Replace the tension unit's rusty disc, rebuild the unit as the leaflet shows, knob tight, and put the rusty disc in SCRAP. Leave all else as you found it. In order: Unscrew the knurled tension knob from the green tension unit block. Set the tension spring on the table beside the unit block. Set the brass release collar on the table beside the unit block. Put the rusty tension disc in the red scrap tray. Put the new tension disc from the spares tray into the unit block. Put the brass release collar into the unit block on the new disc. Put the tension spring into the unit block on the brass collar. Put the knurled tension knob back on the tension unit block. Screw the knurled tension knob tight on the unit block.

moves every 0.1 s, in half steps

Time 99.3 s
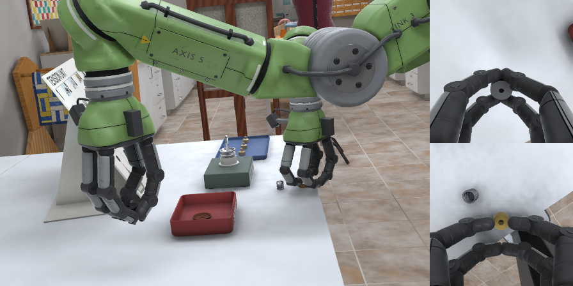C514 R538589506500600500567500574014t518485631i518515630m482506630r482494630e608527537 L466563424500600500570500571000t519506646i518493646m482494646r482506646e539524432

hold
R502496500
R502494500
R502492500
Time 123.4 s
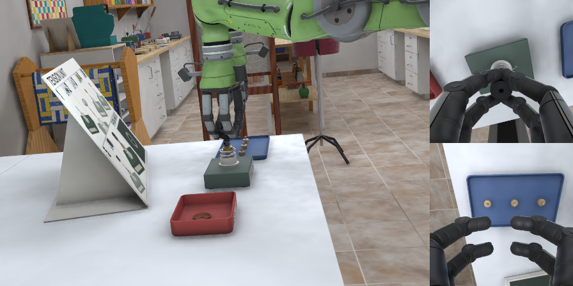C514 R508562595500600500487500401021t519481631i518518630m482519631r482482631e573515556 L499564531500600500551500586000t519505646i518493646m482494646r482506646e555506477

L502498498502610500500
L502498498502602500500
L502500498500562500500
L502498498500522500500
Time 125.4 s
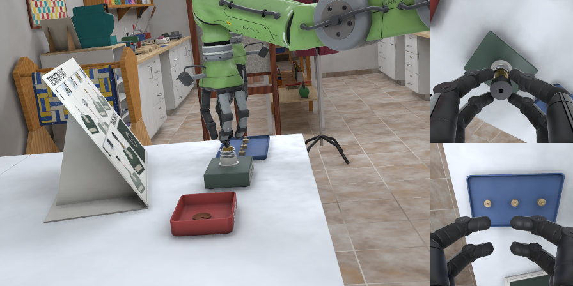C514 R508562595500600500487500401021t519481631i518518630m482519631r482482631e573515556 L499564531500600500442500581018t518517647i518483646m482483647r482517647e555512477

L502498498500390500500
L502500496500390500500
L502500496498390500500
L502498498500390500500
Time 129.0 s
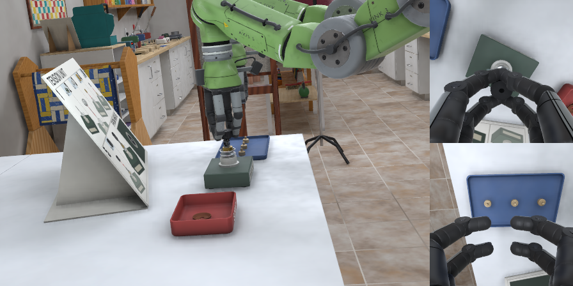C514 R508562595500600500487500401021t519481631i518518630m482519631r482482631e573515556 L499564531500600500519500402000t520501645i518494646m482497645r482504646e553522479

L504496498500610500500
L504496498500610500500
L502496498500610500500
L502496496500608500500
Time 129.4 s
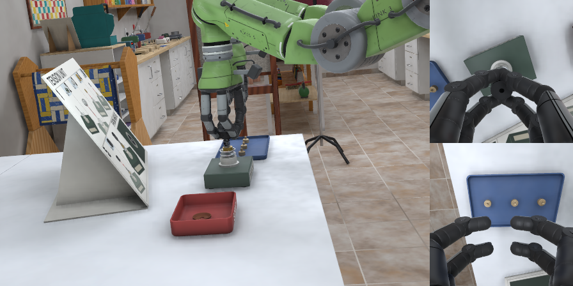C514 R508562595500600500487500401021t519481631i518518630m482519631r482482631e573515556 L499564531500600499439500420000t520501645i518494646m482498645r482504646e553520478

L502496496500610500500
L502496496500610500500
L502496498500608500500
L502496496500608500500
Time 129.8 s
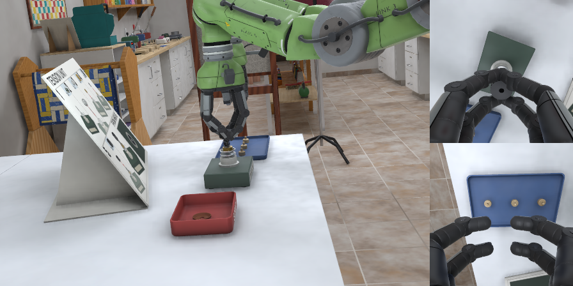C514 R508562595500600500487500401021t519481631i518518630m482519631r482482631e573515556 L499564531500600499402500481000t520501645i518494646m482498645r482504646e554517478

L502496496500610500500
L502496498500610500500
L502496498502610500500
L502496498502610500500
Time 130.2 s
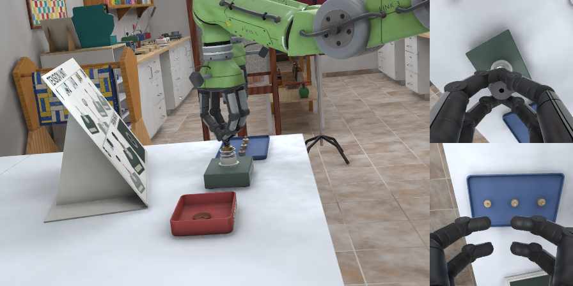C514 R508562595500600500487500401021t519481631i518518630m482519631r482482631e573515556 L500564531500600500427500568000t520501645i518494646m482498645r482504646e554515477

L502496498500610500500
L502496498500610500500
L502496498500610502500
L502496498502608502500
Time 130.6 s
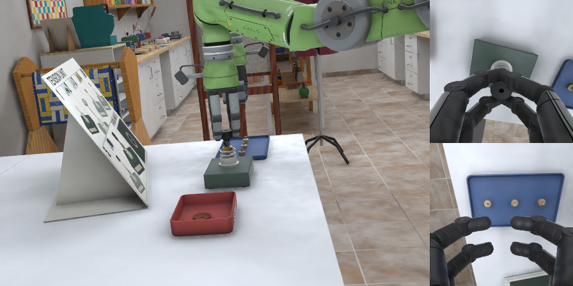C514 R508562595500600500487500401021t519481631i518518630m482519631r482482631e573515556 L500564531500600500501500600000t520501645i518494646m482498645r482504646e555511477

L502494498502608500500
L502494498500610500500
L502496498500610500500
L502496498500608500500
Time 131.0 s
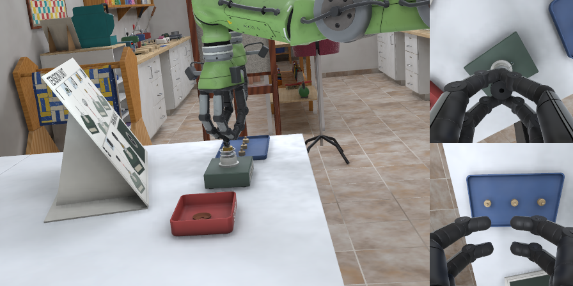C514 R508562595500600500487500401021t519481631i518518630m482519631r482482631e573515556 L499564530500600500567500574000t520501645i518494646m482498645r482504646e555508477

L502496498500602500500
L502496498502564500500
hold
L502496498500502500500
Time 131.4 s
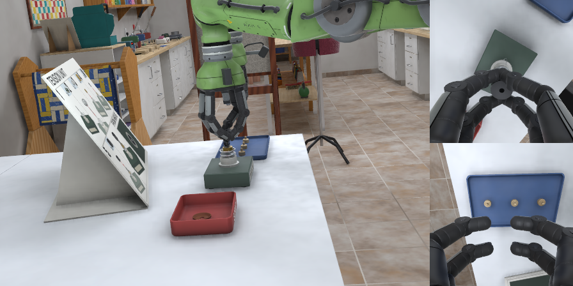C514 R508562595500600500487500401021t519481631i518518630m482519631r482482631e573515556 L499564530500600500594500533000t520501645i518494646m482498645r482505646e555506476

hold
hold
L502494498500490500500t499499499i500506497m500504497r500494497
L502496498500482500500t499509501i500496500m500493500r500504500
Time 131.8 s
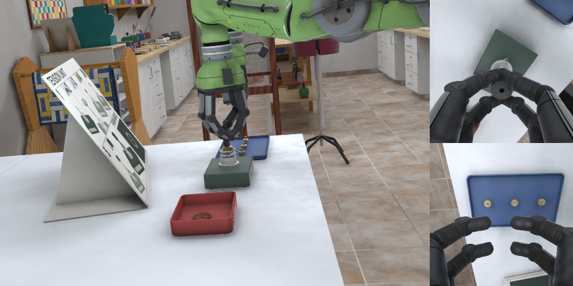C514 R508562595500600500487500401021t519481631i518518630m482519631r482482631e573515556 L499564530501600500593500538000t520502645i518494645m482497645r482505646e555506477

L502496498500480502500t499515501i500489501m500486501r500512501
L502494498500476502500t499515501i500488501m500486501r500513501
Re498502502 L502496498500450500500t499512501i500489501m500487502r500512501e498488500
L502502498500422500500t499504501i500495501m500494501
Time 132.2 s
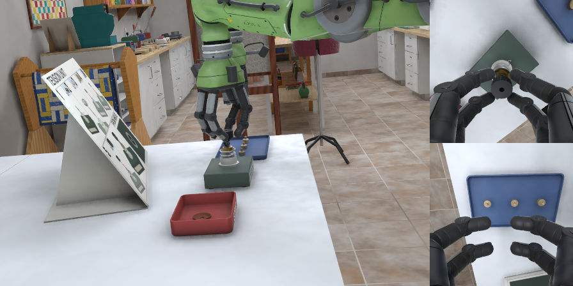C514 R508561595500600500487500401021t519481631i518518630m482519631r482482631e573515556 L499564531500600500581500558018t519518646i518484646m482484646r482517647e555505477

L502500498500404500500t500500501i500499500m500499500r500501500
L504500496500396500500t500498500i500501500m500501500
L502498496500392500500r500498500
L504500496500390500500m500501500
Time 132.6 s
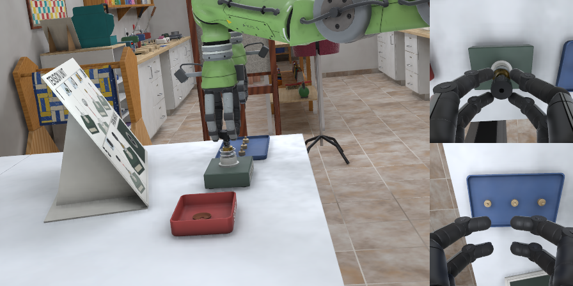C514 R508562595500600500487500401021t519481631i518518630m482519631r482482631e573515556 L499564530500600500508500600019t518517647i518483647m482482647r482518647e555508477

L502498498500390500500
L502498498500390500500
L502498498500390502500
L502500498500390500500
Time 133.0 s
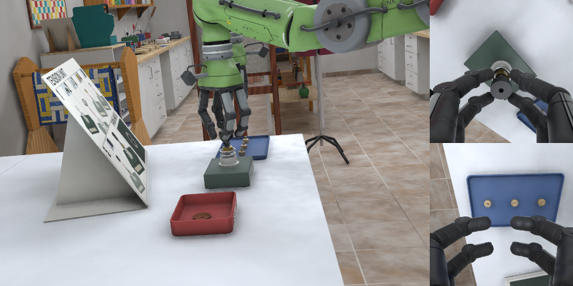C514 R508562595500600500487500401021t519481631i518518630m482519631r482482631e573515556 L499564531500600500431500572019t518517647i518483647m482483646r482517647e555512477

L502500498500392500500
L502498498500392500500
L502498498500390500500
L502498496500390500500
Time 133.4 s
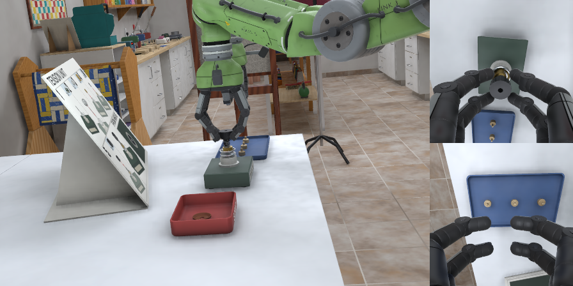C514 R508562595500600500487500401021t519481631i518518630m482519631r482482631e573515556 L499564530500600500400500497019t518517647i518483647m482483646r482517647e554515477

L504498498500390500500
L502498498500390500500
L502498498500392500500
L502498498500392500500
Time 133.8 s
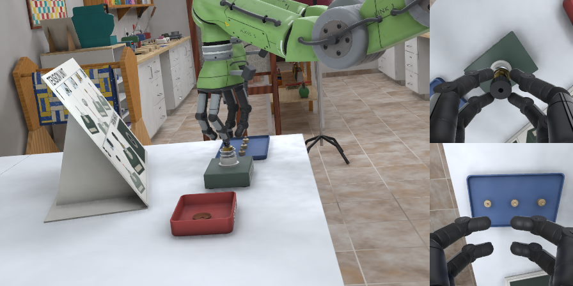C514 R508562595500600500487500401021t519481631i518518630m482519631r482482631e573515556 L499564530500600500435500424019t518517647i518483647m482483646r482517647e554518478

L502498498500390500500
L502498496500390500500
L502498498500392500500
L502498498500392500500
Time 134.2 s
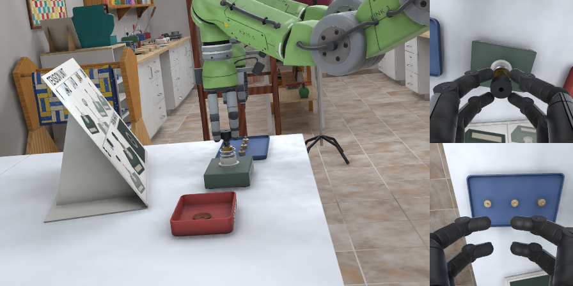C514 R508562595500600500487500401021t519481631i518518630m482519631r482482631e573515556 L499564531500600500512499401019t518517647i518483647m482483646r482517647e553521478

L502498498500390500500
L502498498500390500500
L502498496500392500500
L502498496500390500500
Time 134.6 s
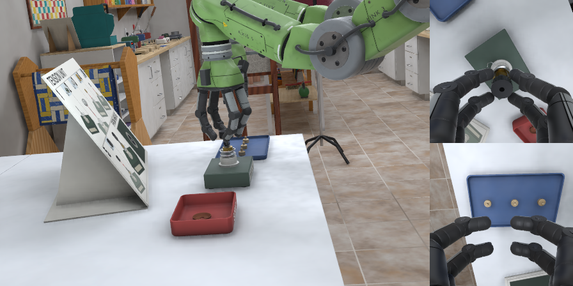C514 R508562595500600500487500401021t519481631i518518630m482519631r482482631e573515556 L499564530501600500582499442019t518517647i518483647m482483646r482517647e552523479

L504498498500390500500
L502498498500398502500
L502498498500438502500
L502498498500478500500
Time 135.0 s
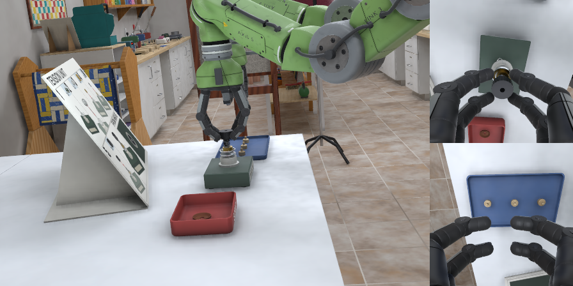C514 R508562595500600500487500401021t519481631i518518630m482519631r482482631e573515556 L499564531500600500600500498019t518517647i518483647m482483646r482517647e552524479

hold
hold
L504498496502506500500t500497500i500503500m500502500r500497500
L504500496502508500500t500495500i500505500m500505500r500495500
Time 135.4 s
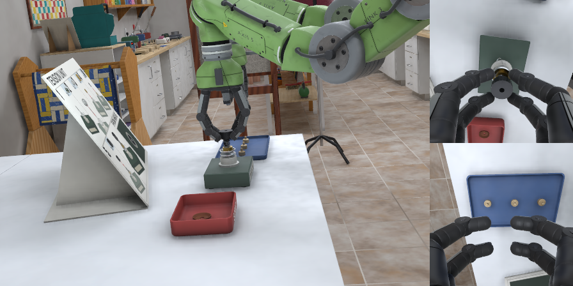C514 R508562595500600500487500401021t519481631i518518630m482519631r482482631e573515556 L499564531501600500600499496016t518516647i518484647m482484646r482516647e552524479

L502500496500510500500t500495500i500505500r500495500
L502498498500512500500t500495500i500505500m500505500r500495500
L502498498500516502500t500495500i500505500m500505500r500495500
L502498498500528502500t500495500i500505500m500505500r500495500
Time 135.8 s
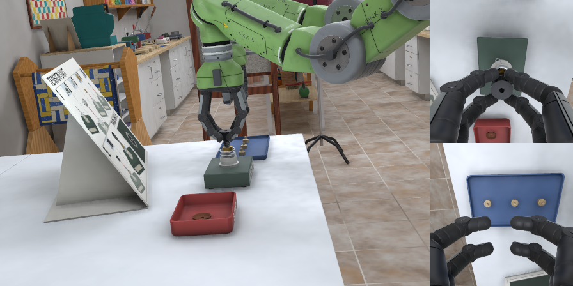C514 R508562595500600500487500401021t519481631i518518630m482519631r482482631e573515556 L499564530500600500599500485005t519510647i518490647m482490647r482510647e553524479

L502498498500552500500t500500499i500505500m500505500r500494500
L502498498500578500500i500506500m500501500r500494500
L502498496500594500500t500496499i500505498m500504498r500494497
L502498496500604500500t500491497i500508495m500509495r500490494
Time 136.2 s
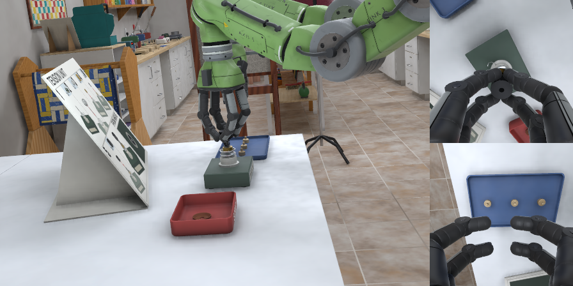C514 R508562595500600500487500401021t519481631i518518630m482519631r482482631e573515556 L499564531500600500579500438001t519510646i518493648m482492647r482507648e553523479

L502498498500610500500t500489496i500512493m500513494r500488493
L502498498500610500500i500513493
L502496498500610500500r500488494
L502496498500610500500
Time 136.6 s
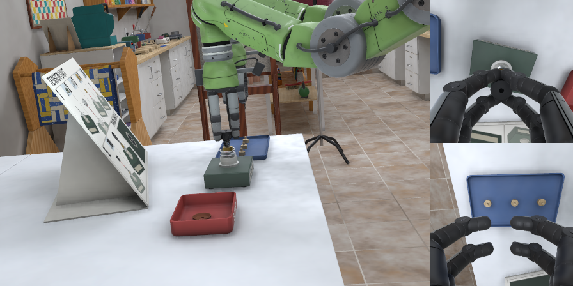C514 R508562595500600500487500401021t519481631i518518630m482519631r482482631e573515556 L499565531500600500507500400000t519506646i518493646m482494646r482506646e553522479

L502496496500608500500
L502496496500608500500
L502496498500610500500
L502496498502610500500
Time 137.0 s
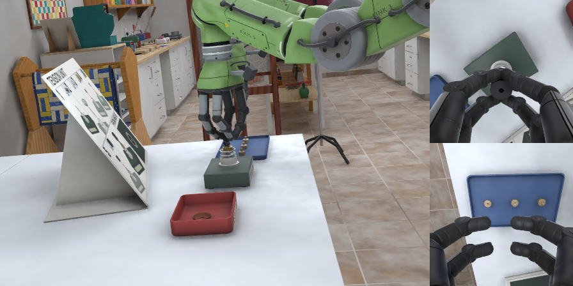C514 R508562595500600500487500401021t519481631i518518630m482519631r482482631e573515556 L499565531500600499424500435000t519506646i518493646m482494646r482506646e553519478

L502496496502610500500
L502496496500610500500
L502496496500610502500
L502496496500610502500
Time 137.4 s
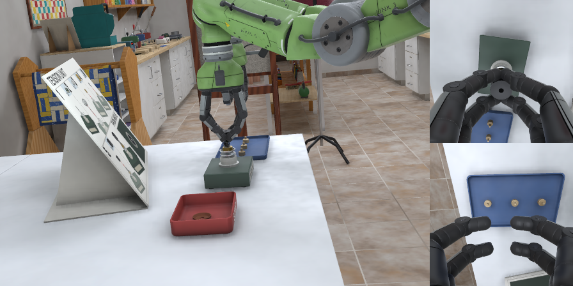C514 R508562595500600500487500401021t519481631i518518630m482519631r482482631e573515556 L499565531500600500401500513000t519506646i518493646m482494646r482506646e554517478

L502496496500608500500
L502496496500608500500
L500496496500610500500
L500496496500610500500
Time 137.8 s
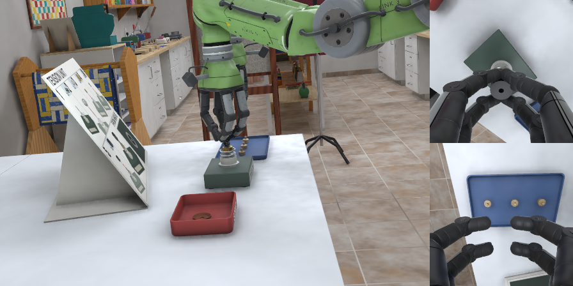C514 R508562595500600500487500401021t519481631i518518630m482519631r482482631e573515556 L499565531500600499443501582000t519506646i518493646m482494646r482506646e554514477

L502496496502610500500
L500496496502610500500
L500496496500610502500
L500496496500608502500
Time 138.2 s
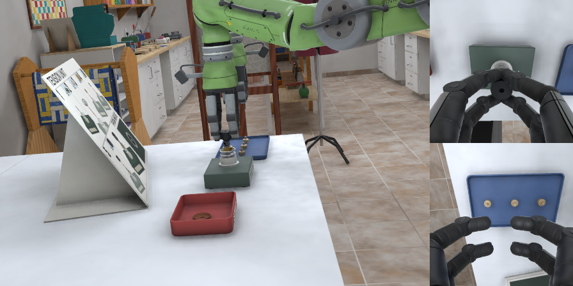C514 R508562595500600500487500401021t519481631i518518630m482519631r482482631e573515556 L499565530500600500523500597000t519506646i518493646m482494646r482507646e555511477

L500496498500608500500
L500496498500610500500
L500496498502610500500
L502496498502602500500
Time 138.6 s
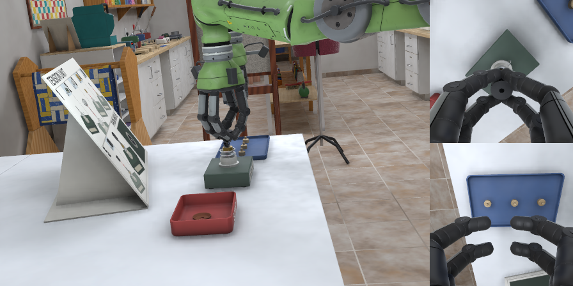C514 R508562595500600500487500401021t519481631i518518630m482519631r482482631e573515556 L499565530500600500587500549000t519506646i518493646m482494646r482507646e555508477

L502496498500564500500
L502496498500522500500
hold
hold
hold
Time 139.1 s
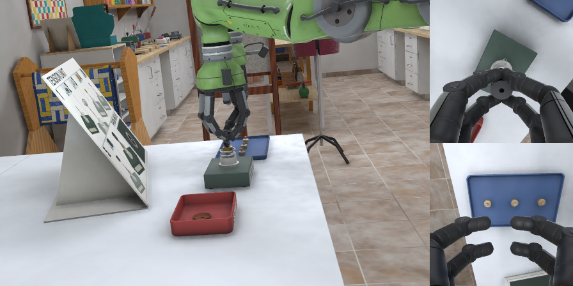C514 R508562595500600500487500401021t519481631i518518630m482519631r482482631e573515556 L499565530500600500595500532000t519506646i518493646m482494646r482507646e555506476

hold
L502494498
hold
L500494498
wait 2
L502494498500490502500t499494497i500510495m500509495r500490495
L502494498500480500500t499501499i500502498m500501498r500498498
